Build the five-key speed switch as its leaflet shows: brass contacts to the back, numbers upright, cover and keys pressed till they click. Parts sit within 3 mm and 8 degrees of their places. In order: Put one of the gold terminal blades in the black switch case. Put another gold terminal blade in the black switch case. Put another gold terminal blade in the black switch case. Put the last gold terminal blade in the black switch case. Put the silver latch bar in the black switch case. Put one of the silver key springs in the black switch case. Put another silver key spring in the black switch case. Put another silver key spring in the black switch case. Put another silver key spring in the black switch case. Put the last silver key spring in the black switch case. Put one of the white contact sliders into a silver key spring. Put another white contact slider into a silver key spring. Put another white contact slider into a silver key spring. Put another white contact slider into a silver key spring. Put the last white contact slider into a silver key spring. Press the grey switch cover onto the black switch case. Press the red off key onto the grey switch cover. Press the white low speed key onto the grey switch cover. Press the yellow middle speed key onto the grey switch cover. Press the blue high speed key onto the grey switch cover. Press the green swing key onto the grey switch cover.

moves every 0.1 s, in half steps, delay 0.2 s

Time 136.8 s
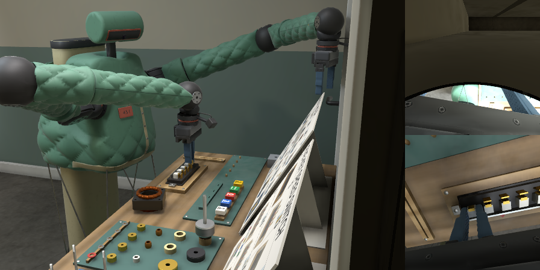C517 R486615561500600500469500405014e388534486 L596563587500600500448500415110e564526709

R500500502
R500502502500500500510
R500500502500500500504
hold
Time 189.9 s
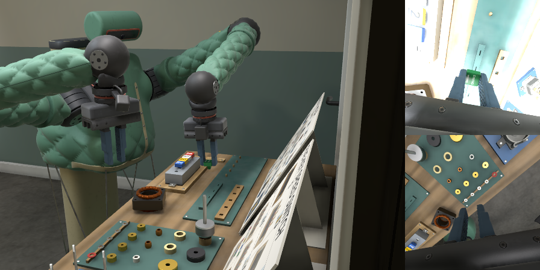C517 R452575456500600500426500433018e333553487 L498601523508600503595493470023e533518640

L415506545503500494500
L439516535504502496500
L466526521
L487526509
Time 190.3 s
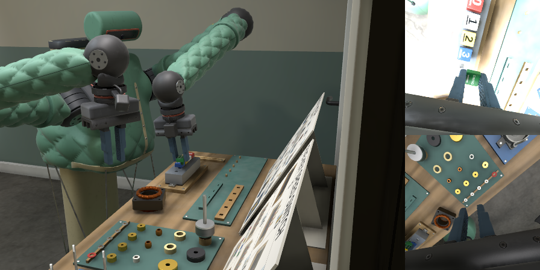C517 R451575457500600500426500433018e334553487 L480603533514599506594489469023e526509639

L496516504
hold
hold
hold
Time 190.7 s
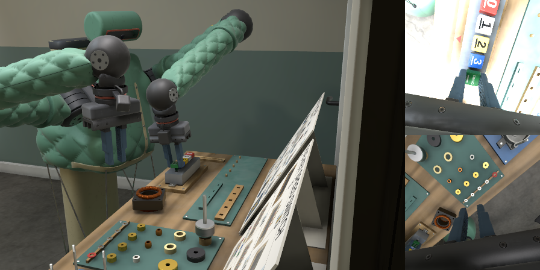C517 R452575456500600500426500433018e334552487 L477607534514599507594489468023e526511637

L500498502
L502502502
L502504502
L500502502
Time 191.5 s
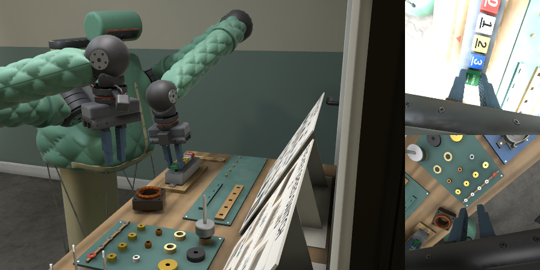C517 R452575456500600500426500433018e334552487 L477608534514599506594488468023e525511637

L504510506490500525500
L502512504
L498508502
L498506502500500498500
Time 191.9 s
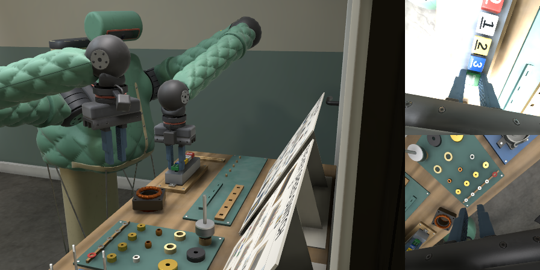C517 R452575457500600500426500433018e334552487 L477610534500600500595500469023e534517642

hold
hold
L498498504
L498492504
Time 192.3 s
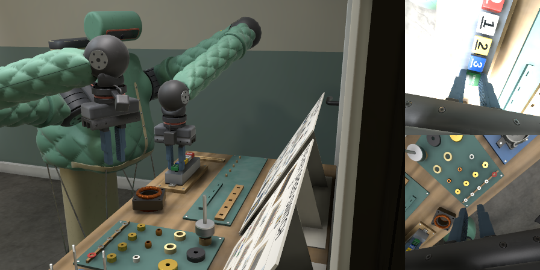C517 R451575456500600500426500433018e334553487 L477610534500600500595500469023e534518642

hold
hold
hold
hold
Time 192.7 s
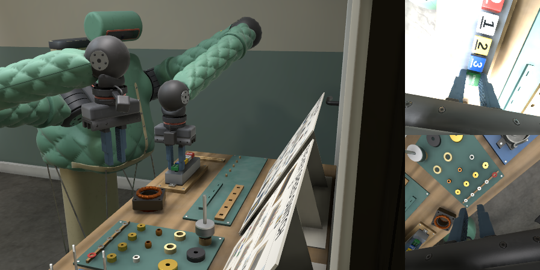C517 R452575456500600500426500433018e334553487 L477610534500600500595500469023e534517642

L498490502500500500511
hold
hold
L500494504
hold
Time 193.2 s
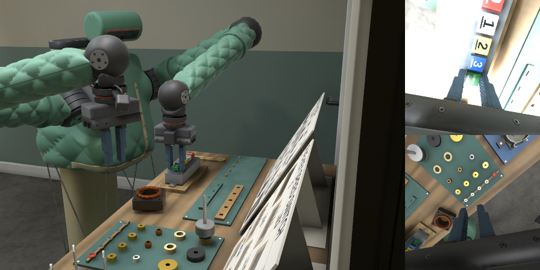C517 R452575456500600500426500433018e334553487 L477609534500600500595500469034e534517642

hold
hold
hold
hold
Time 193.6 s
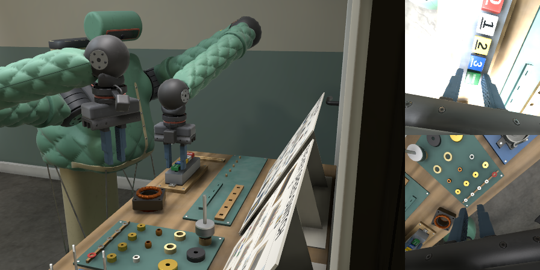C517 R452575456500600500426500433018e334553487 L477609535500600500595500469034e534517642

L498488502
L498474502500500500540
L498456504500500500540e490488497
L496440504500500500540
L489428507500500500540
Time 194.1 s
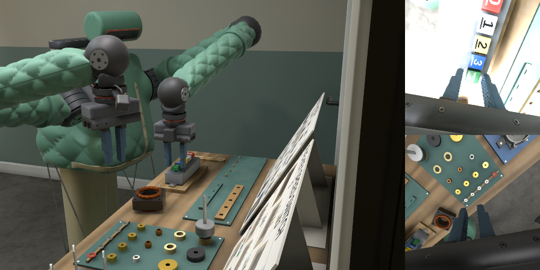C517 R452575456500600500426500433018e334553487 L477607534500600500595500469034e534516643

L481426508
L473426510
L471432510
L477448510
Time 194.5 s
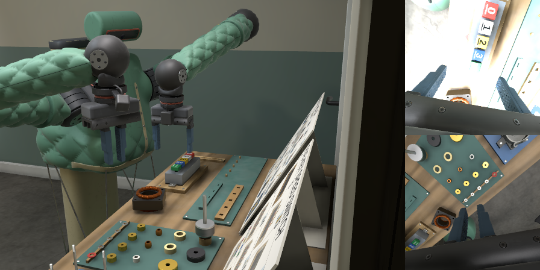C517 R452575456500600500426500433018e334553487 L475593535500600500595500469090e532510645

L485466507
hold
L498494504
hold
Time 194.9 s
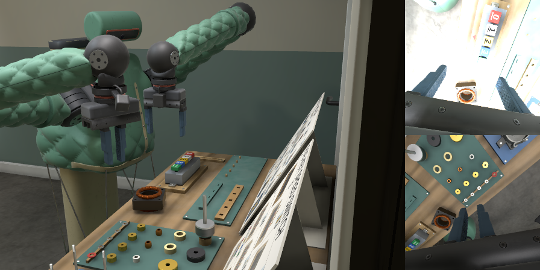C517 R452575456500600500426500433018e334553487 L470583537500600500595500469090e529505647

hold
hold
hold
hold
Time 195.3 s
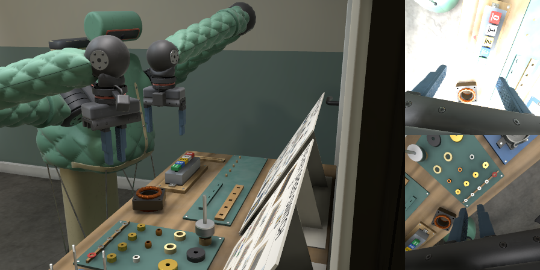C517 R452575456500600500426500433018e334553487 L470583537500600501595500469090e529505647

hold
hold
hold
hold
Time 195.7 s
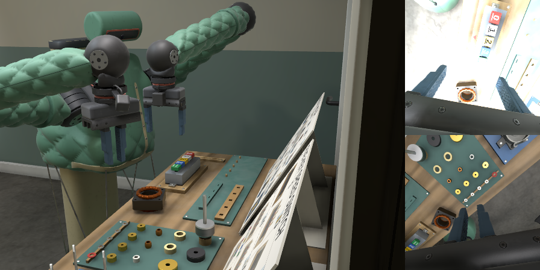C517 R452575456500600500426500433018e334553487 L470583537500600501595500469090e529505647

hold
hold
hold
hold
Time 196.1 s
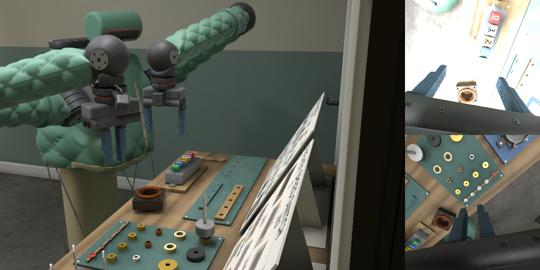C517 R452575456500600500426500433018e334553487 L470583537500600501595500469090e529505647

done
